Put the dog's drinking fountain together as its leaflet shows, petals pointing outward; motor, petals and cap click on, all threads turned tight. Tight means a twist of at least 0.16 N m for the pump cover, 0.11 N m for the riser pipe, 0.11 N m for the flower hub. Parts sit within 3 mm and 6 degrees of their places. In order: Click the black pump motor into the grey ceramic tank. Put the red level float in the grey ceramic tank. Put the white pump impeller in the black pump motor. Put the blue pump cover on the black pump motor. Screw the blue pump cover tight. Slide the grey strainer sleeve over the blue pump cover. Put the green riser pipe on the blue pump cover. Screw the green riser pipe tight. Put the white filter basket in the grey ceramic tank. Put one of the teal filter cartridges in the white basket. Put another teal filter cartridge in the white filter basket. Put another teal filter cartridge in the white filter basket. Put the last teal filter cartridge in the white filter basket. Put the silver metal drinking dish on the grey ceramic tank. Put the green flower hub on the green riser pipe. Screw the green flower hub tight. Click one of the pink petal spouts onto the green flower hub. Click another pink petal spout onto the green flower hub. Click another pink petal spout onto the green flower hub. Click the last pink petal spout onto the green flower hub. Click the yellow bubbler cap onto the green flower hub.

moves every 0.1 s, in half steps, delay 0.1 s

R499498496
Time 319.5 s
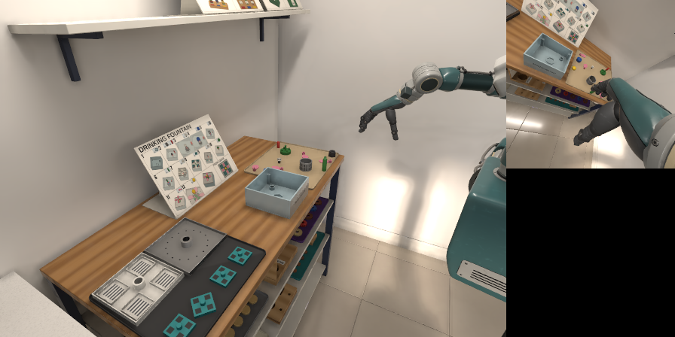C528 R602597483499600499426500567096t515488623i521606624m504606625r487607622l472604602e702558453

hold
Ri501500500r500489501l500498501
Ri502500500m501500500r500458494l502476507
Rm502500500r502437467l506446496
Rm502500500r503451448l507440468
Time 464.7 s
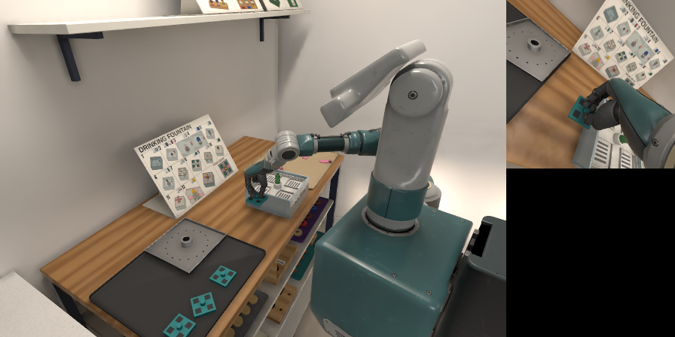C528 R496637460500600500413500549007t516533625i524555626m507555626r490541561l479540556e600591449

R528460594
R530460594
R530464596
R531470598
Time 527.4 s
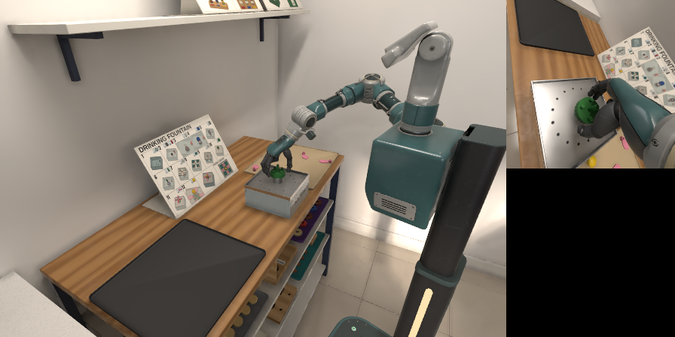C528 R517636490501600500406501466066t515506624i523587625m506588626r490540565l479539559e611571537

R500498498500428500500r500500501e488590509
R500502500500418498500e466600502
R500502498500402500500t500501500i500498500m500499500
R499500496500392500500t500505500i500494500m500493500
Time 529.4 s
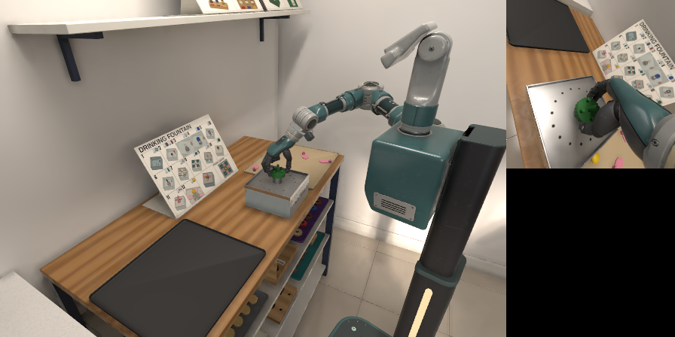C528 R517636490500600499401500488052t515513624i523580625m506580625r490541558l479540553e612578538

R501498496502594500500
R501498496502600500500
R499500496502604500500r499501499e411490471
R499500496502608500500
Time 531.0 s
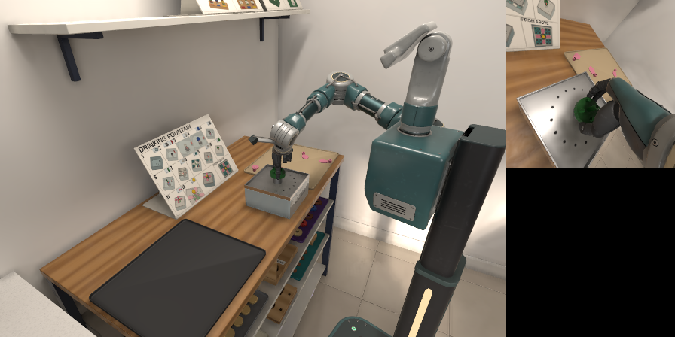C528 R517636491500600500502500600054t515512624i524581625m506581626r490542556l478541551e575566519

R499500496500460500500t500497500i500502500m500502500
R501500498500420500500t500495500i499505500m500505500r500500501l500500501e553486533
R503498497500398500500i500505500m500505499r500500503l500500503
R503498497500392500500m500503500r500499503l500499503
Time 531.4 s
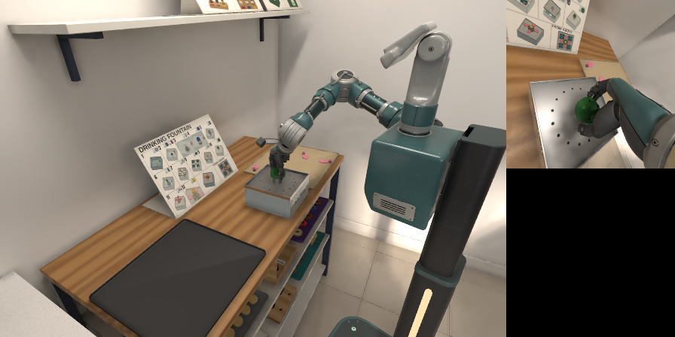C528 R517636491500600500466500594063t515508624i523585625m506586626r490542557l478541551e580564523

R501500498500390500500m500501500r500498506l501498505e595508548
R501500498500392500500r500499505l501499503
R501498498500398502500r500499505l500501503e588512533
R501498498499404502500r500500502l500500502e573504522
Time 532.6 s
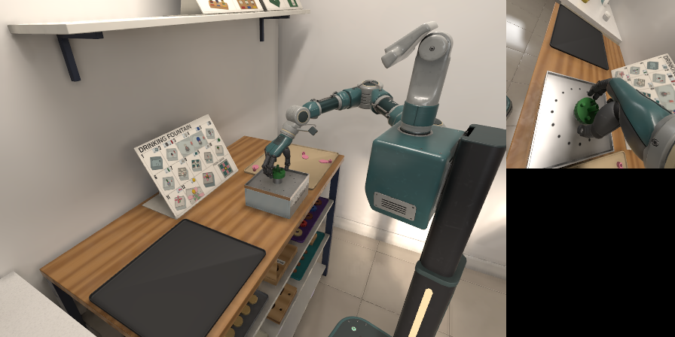C528 R517636491500600500423500437067t515506624i524587625m506588625r490540566l479540559e610577538

R499500496500398500500t500504500i500495500m500496500
R497498497500392500500t500505500i500494500m500490500
R499500496500404500500t500505500i500494500m500495500
R500500498500444500500t500505500i500495500m500495500
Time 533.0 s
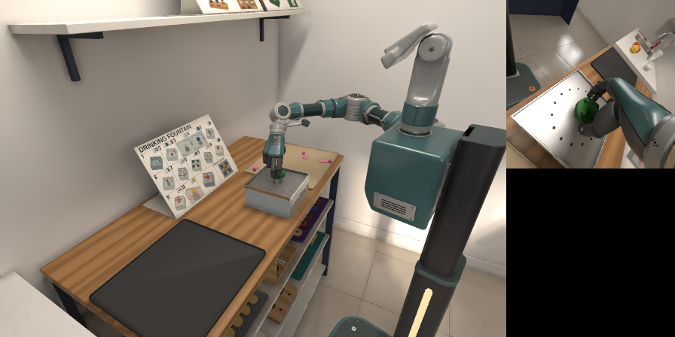C528 R517636491499600499484499401057t515510624i524582625m506581626r490540566l479540559e599590536

R501500498502480500500t500504500i500496500m500499500
Rt500503500i500499500m500498499
R501500498502514500500t500507500i499498500m500496499r500500498l500500499
R500500498501554498500t500510499i499496500m500495499r500500497l500500497e539488516
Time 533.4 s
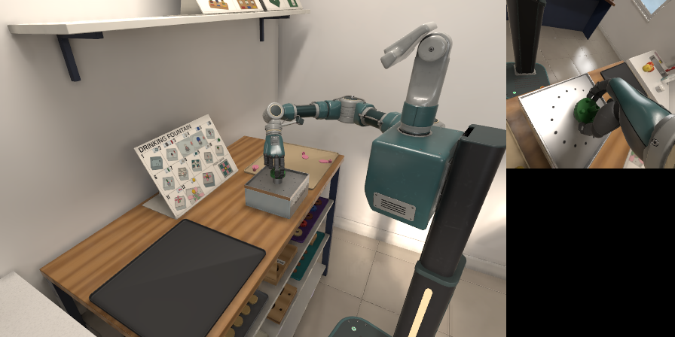C528 R517636491499600500500500400054t515511624i524580625m506580625r490540566l479540559e593591533

R501500498502588500500
R501500498500602502500t501510499i500494499m500493499r500500497l501501498
R501498496500602502500r500500497l501501498e565464516
R499498496498592500500l501501498e554446510
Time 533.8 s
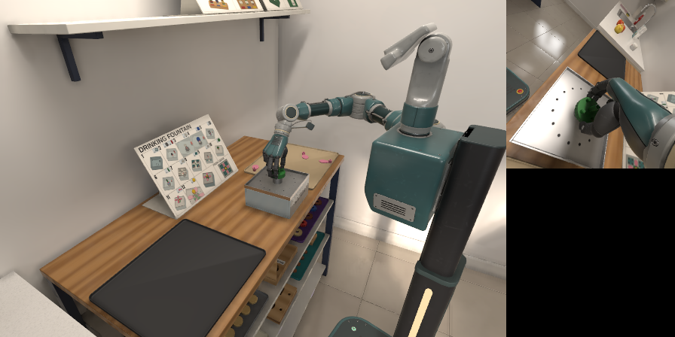C528 R517636491500600500442500419052t515513624i524579625m506580625r490540562l479540556e604588537

R501498496499582502500i499494500r500500497l500500498
R501498496500578502500
R501498496500578500500r500501497l500500498e508486500
R501500496500578500500
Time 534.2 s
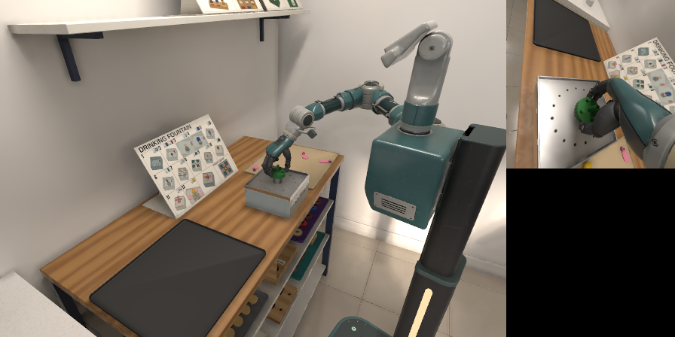C528 R517636490500600500406500466052t515513624i524579626m506580625r490540559l479541553e612578538

R501500496502582500500
R501498496502590500500r500501498l500501499
R501498496502598501500
R501500496502604501500
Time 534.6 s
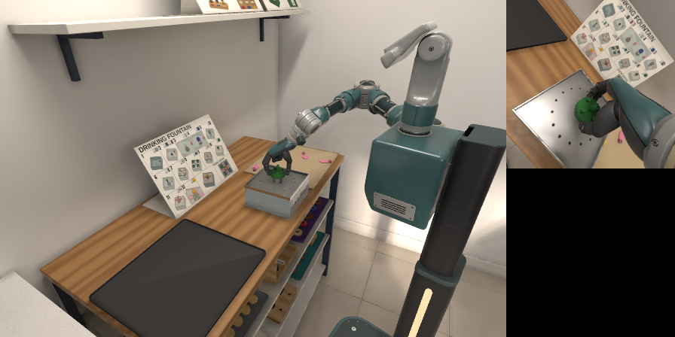C528 R517636491500600499404501527052t515513624i524580626m506580625r490542557l478541552e607577537

R501500496502606500500
R499500496502608500500e400496458
R499500496501608498500e401480447
R499498496501608498500e412448438
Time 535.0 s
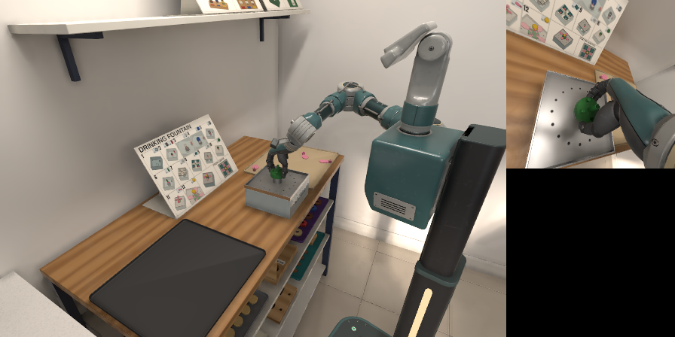C528 R517636491499600499450501586052t515513624i524579626m506580625r490542556l478542551e589577531

R501498496504592499500e430434438
R501496496504552499500
hold
hold
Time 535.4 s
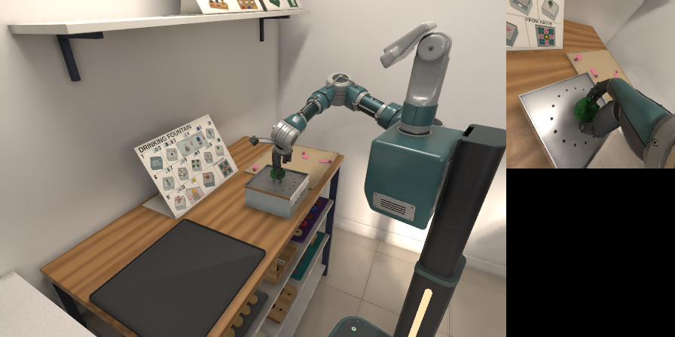C528 R517636491500600500499500600052t515513624i524579626m506580626r490542556l478542551e575567520

Re497494495
hold
hold
R501498496500504500500t500505500i500496500m500496500r500501500
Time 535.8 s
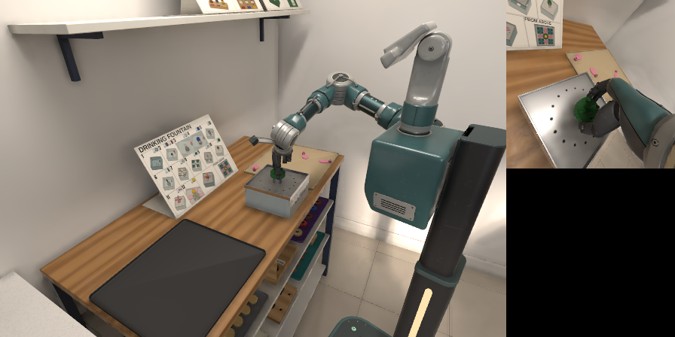C528 R517636491500600500499500600052t516513624i524580626m506580626r490542556l478542551e575566520

R501498496500508500500t500501500i500499500m500499500r500501500
Rt500499500i500501500m500501500r500499500
R499498496500496500500t500499500i500501500m500501500r500499500
R499498496500458500500t500498500i500502500m500502500
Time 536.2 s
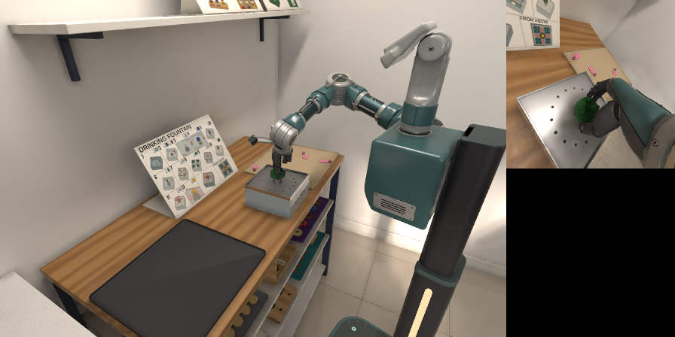C528 R517636491500600500502500600055t516512624i524581626m507582626r490542556l478542551e575566520

R501498498500416500500t500497500i500502500m500502500e555486534
R503498497500394502500t500494500i499506500m500506499r500499502l500499501
R503498497500392502500t500496500r500499504l501497503
R501500498500392500500i500503500m500503500l501498505e595508548
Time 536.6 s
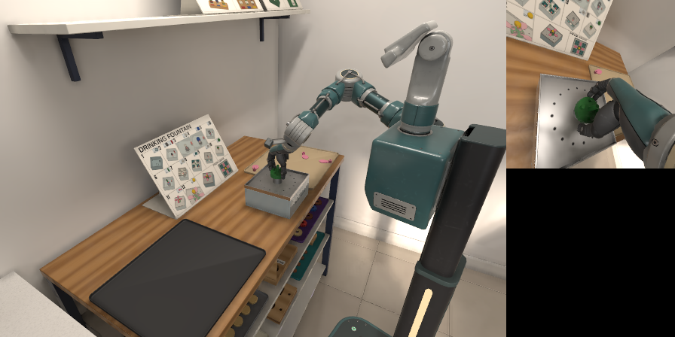C528 R517636490500600499446500584064t516508624i524586626m507587625r490541558l478541552e584564526

R501500498500392500500r500500506l500500504
R501500498500398502500t499500500m500499500l500499503e588514533
R501500498500406502500r500500504l500500502e570502521
R500498498498414500500l500500502
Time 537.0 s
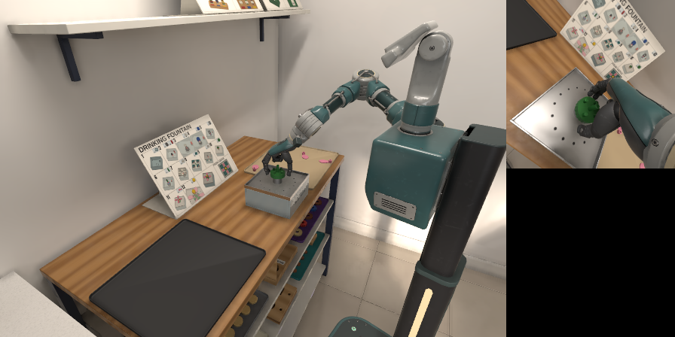C528 R517636490501600500405501532067t515506624i524588626m507588626r490540563l478539557e603566534

R500498500498424500500r500500502l501500502e534500506
R500500500499430502500
R498498499499432502500e513536511
R498500499498432500500e506572517
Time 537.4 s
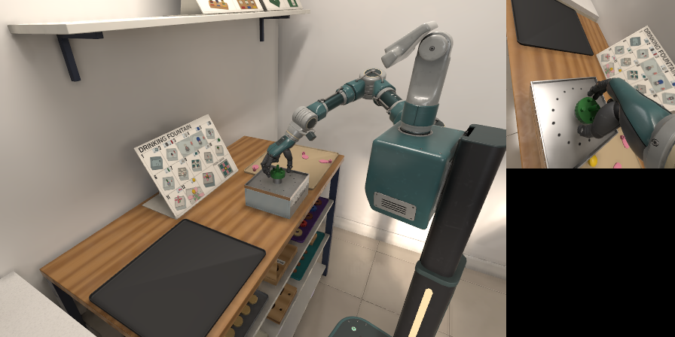C528 R517636490500600500405500468066t515507624i524588626m507588625r490540566l479539559e611566536

R500500500500430500500e493594514
R502502500500424500500e479602507
R501502498502410500500
R499502496502396500500t500504500i500498500m500495500
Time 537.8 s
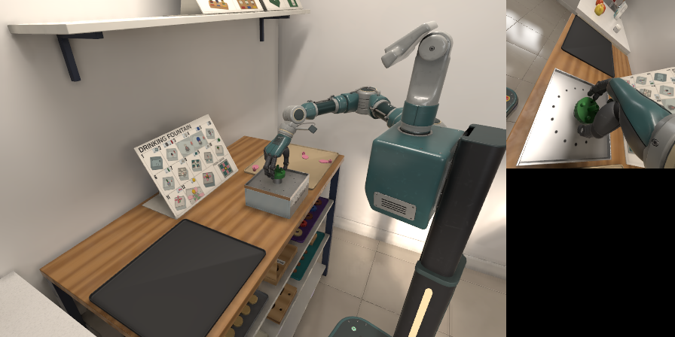C528 R517636491500600500435500424066t515507624i524588626m507588625r490540566l479539559e609583538

R497500497500390500500t500505500i500492500m500490500
R499498496500406498500i500490500m500495500
R501498498500448500500t500504500i500497500m500495500
R501498498t501500500i500500499m500499500
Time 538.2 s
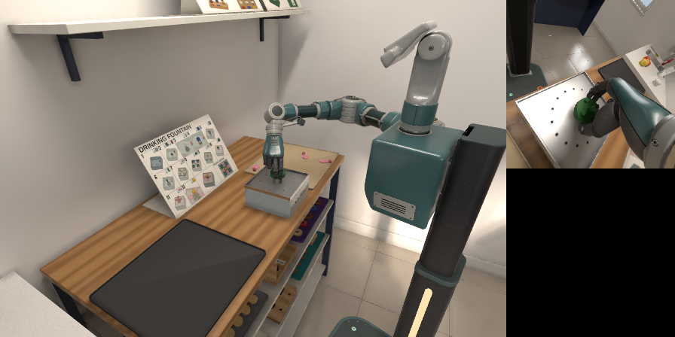C528 R517636491500600499494499400055t515510624i524581626m506581625r490540566l479539559e594591534

Rt500505500i500499500m500497500r500500499
R500500498501516498500t500509500i499496500m500495499r500500497l500500498
R500502498501556498500t500510499i499495499e543490517
R501502498502590500500t500511499i499494499m500493498r500500497l501500497
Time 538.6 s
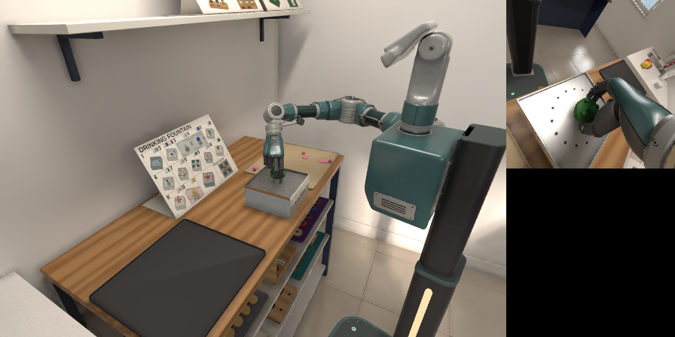C528 R517636491500600499497499400053t515512625i524580626m506580626r490540565l479539559e593592533

R503500497502604501500r500500497e580476525
R501498496500602502500m500493499l501501497e565458516
R499498496499592502500t502509499r500500497
R499498496499582502500e536450504
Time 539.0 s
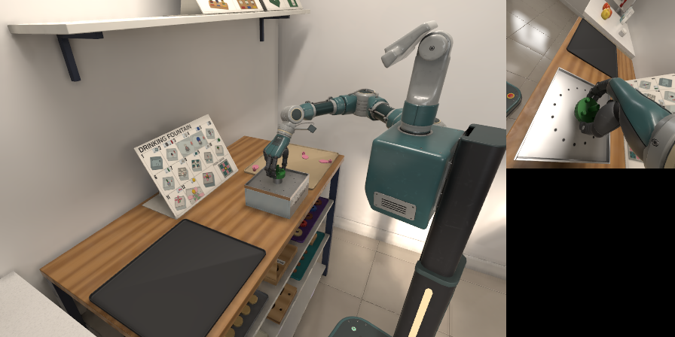C528 R517636491501600500434501425052t514513624i524579625m506580625r491540562l480539555e608586538

R501498496500578502500r499500497l500500498
R501498496502576500500e504484499
R501500496500576500500
R501500496500582502500m500492498r500501498l500501499
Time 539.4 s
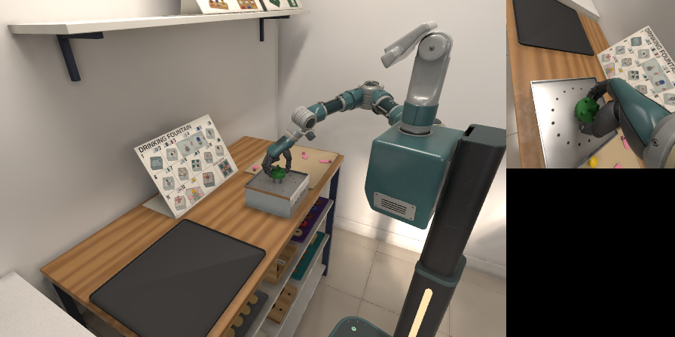C528 R517636490501600500402501480052t515513624i524579625m506580626r490540558l479540553e612578538

R501498496502592501500
R501498496502600500500
R499498496502604500500r500501499l500501499
R499498496502606500500e406492466
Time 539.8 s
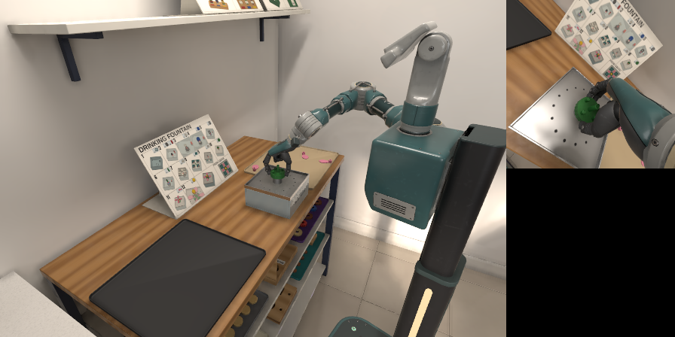C528 R517637491500600499411501546052t515513624i524580625m507580626r490541557l479541552e603578536

R501498496502608500500
R501498496504610499500r499502499e404478448
R499498496504608499500e409444435
R499496496504588499500e433432440
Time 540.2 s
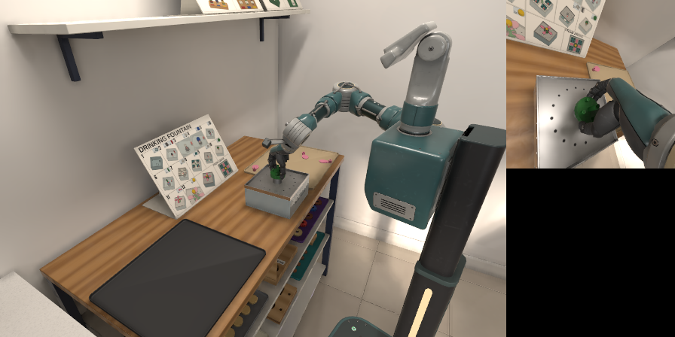C528 R517637491500600498460501592051t516513624i524579625m507579625r490542556l478542551e584576528

R501496496502548500500
hold
hold
hold
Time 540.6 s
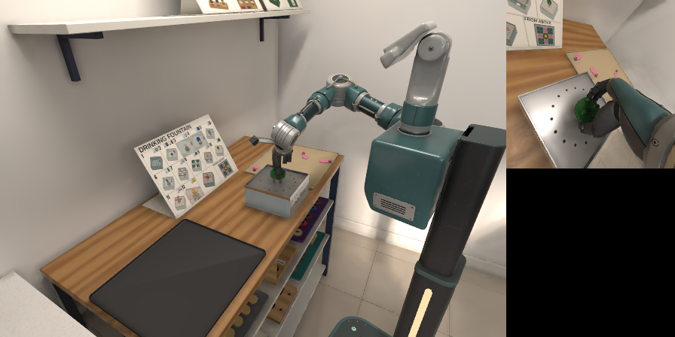C528 R517637491499600499500501600052t516513624i524579625m507580625r490543556l478542551e575568521

R499496496502504500500t499505500i500497500m500496499
R501496496502508500500t500501500i500499500m500499500
Rt500499500i500501500m500501500
R501498496500494500500t500499500i500502500m500501500e501490498
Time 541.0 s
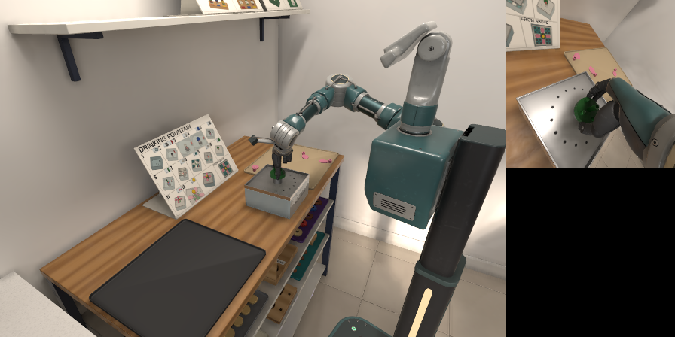C528 R517637491500600500502500600053t515512624i524580625m507580626r490543556l478542551e575568520

R499498496500456500500t500498500i500502500m500502500e527474512
R501498496500414500500t500497500i499502500m500502500
R503498497500394500500t500495500i499505500m500506500r500499502l500499501e578488545
R501498498500388500500m500506499r500498506l501498505
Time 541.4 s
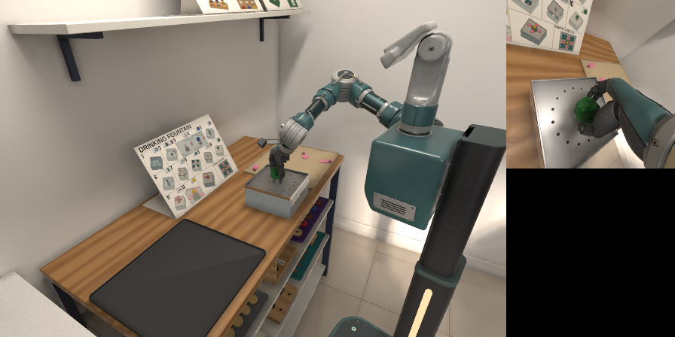C528 R517636490500600500462500593059t516510624i524584625m506584626r490543556l478542551e580564523

R501500498500388500500i500503500m500503499r500499504l500499504e600506549
R501500498500390502500r501497504l500499503
R501498498500400502500m500499500r501498504l500500502
R501500498500408502500e569512523
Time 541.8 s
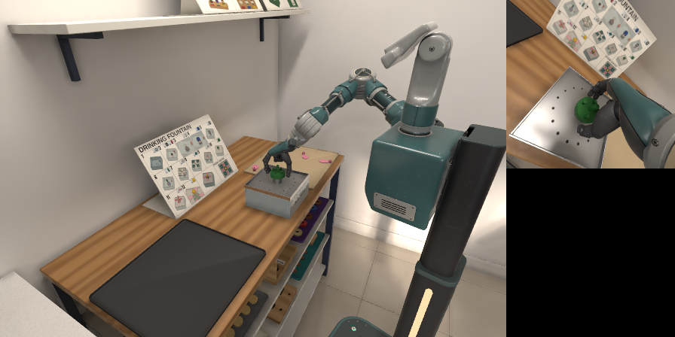C528 R517636490501600500411501546066t516507624i523587625m506588625r490541561l478540555e599565532

R500500498498416500500r500500502l501500502
R498498500498424500500r500500502
R498498500498430500500l500500502
R500500500498430500500r499501501
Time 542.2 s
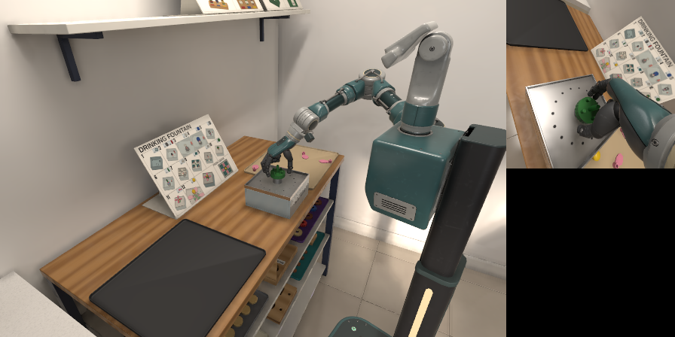C528 R518636490501600500401501485066t516506624i523587625m506588625r491539565l479540558e610566536

R500500498500428502500e501570514
R500500498500426502500t499500500e489598513
R500502498500420500500l501499501e475604506
R500502498500406498500
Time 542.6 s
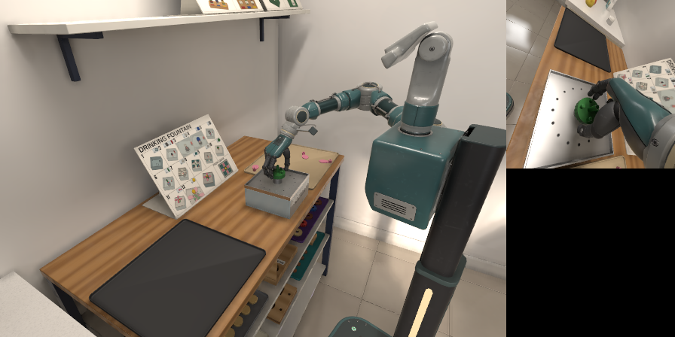C528 R517636490500600500422500438066t515506624i523587625m506588625r490540566l478540559e610579538

R500500498500394498500t500504500i500496500m500496500
R499498496500390500500t500505500i500491500m500491500
R499500496500402500500t500505500i500495500m500495500
R501500496500442500500t500505500i500495500m500495500
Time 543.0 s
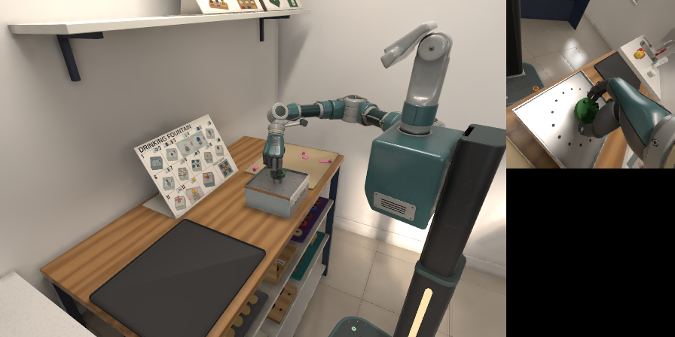C528 R517636491500600499492499400057t515510624i523581626m506582625r490540566l479539560e597591535

R501498498502480500500t500501500i500499500m500499500
Rt500505500i500498500m500498500r500500499l500500499
R500500498502512500500t500510499i500496499m500496499r500500497l500500497
R500502498502554500500l501500497e543490519
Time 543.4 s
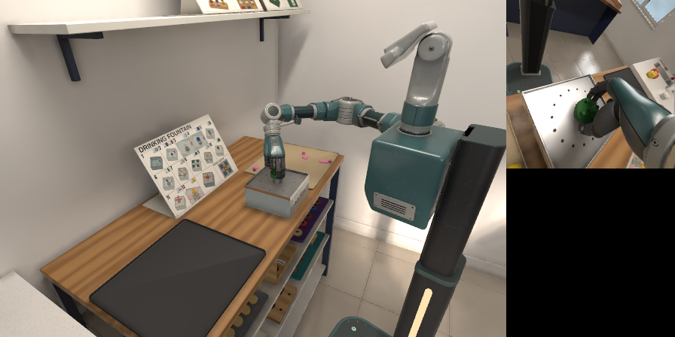C528 R517636491500600499508499400054t515511624i523580626m506580625r490540565l479539559e590592532

R501502498502592500500t501511499i500494499m500494499r500500497
R503498497502608501500i499494500r500500497l501501497
R501498498500606502500e574466520
R499498496499596502500m500493499r500500497l500500498e556454512
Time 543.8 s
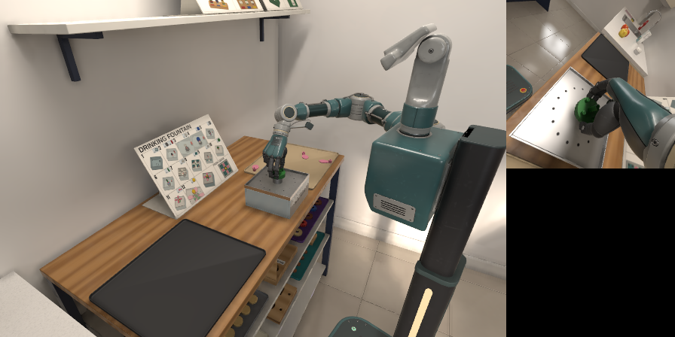C528 R517636491500600501447501415052t514513624i524579625m506580625r490540561l479540555e603590537

R501498496499586502500r500501497l500500498
R501500496500580502500
R501500496500576500500
R501500496500576500500t502509500r500501498l500501498e493496497
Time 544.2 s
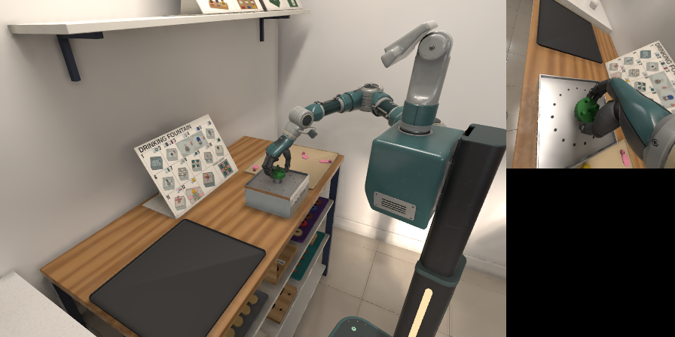C528 R517636490500600500407500462052t514513624i524579626m506580625r490541558l479540553e612581538

R501500496502580500500
R501500496502586500500
R501500496502594500500t502509499r500501499l500501499
R501500496502602500500e423496479
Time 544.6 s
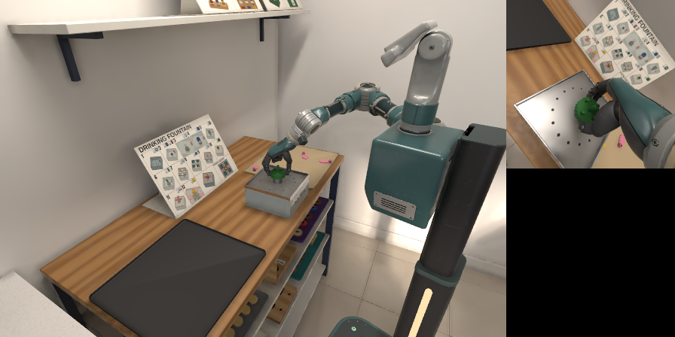C528 R517637490500600499402501521052t515513625i524580626m506580625r490541556l478541551e608579538

R501500496502608500500
R501500496502610500500e400496460
R501500496502610500500e403488453
R499500496503610497500e404454438
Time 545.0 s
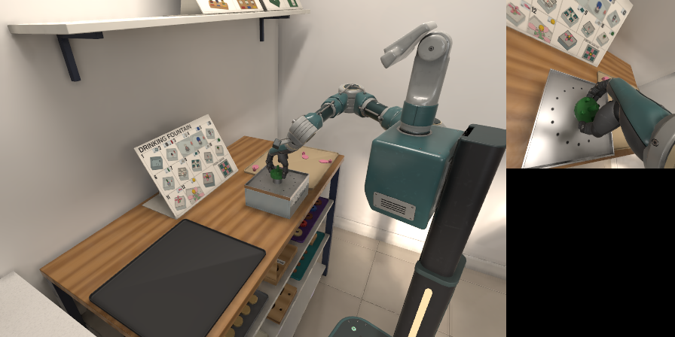C528 R517637491499600498445501583052t516514624i524580626m506580625r490542556l478542551e591579532

R499498496503602497500e419432435
R499496496504564499500e453450456
hold
hold
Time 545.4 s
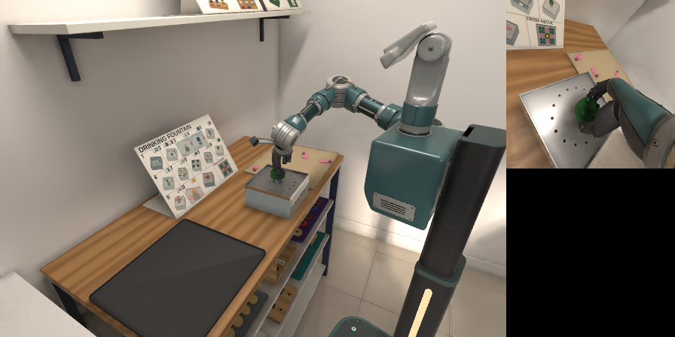C528 R517637491500600499499501600051t516514624i524579626m506580625r490542556l478542551e576569521

hold
R501496496502504500500t500506499i499495499m500496499r500501500
R501496496502508500500t500502500i500499500m500499500r500501500
Rt500499500i500501500m500501500r500499500
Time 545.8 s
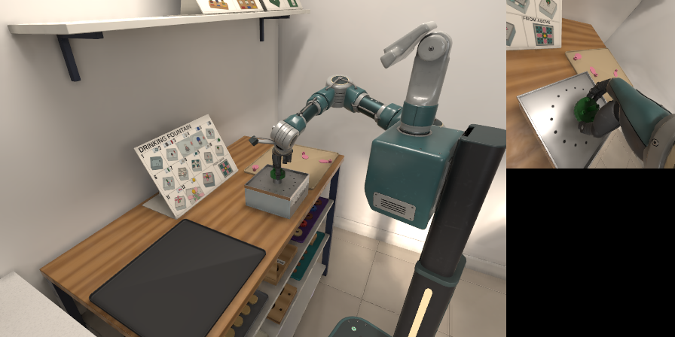C528 R517637491500600500501500600052t516513624i524580625m506580625r490543556l478542551e575569521

R499498496500496500500t500499500i500501500m500501500r500499500e501490498
R499498496500460500500t500498500i500501500m500502500e522466505
R501498498500422500500t500497500i500502500m500502500e551462523
R503498497500402500500t500494500i500506500m500506500r500500502l500499501e572492545
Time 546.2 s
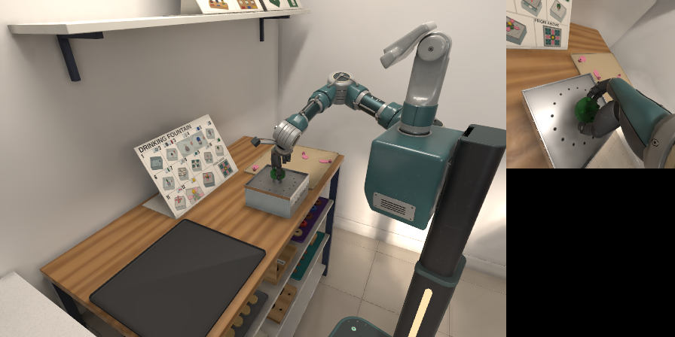C528 R517637491500600500492501600056t516511624i524582626m506583626r490542556l478542551e576566521

R503498497500400500500t499496500r500499502l501497503
R501500498500400502500m500503500r500499506l501498505
R501500498500398502500r500499504e592514542
R501500498500398500500l500500502
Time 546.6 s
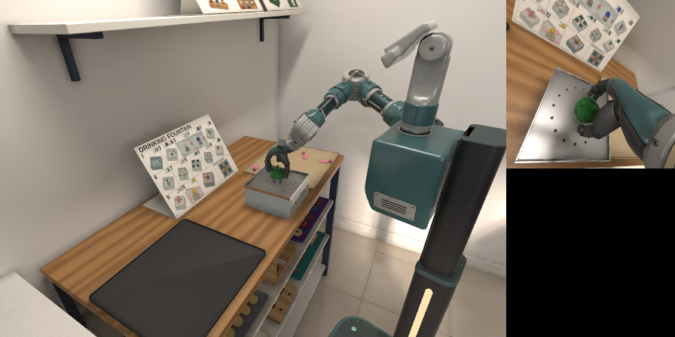C528 R517637490500600500422500562066t515507624i524587626m506588626r491541560l479539555e592565530

R501498498500400500500r500500502l500501503
R500500498499410502500e562510518
R500500498499422502500r500500502l500500503
R500498500498428500500r500500502
